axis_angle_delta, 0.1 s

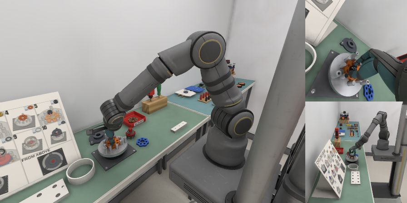R 406 284 66, 1 0 -100, 93 -36 1, 9, tips 13 25 104, 12 56 105, 6 38 53. Base. Camera -71 489 453, 67 -63 -39, -68 -73 -1

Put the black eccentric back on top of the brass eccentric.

gripper: 1.5; thumb: 0.0 -0.5 0.0; index: 0.0 0.3 0.0; middle: 0.0 0.0 0.0
base: 0.0 0.0 0.0
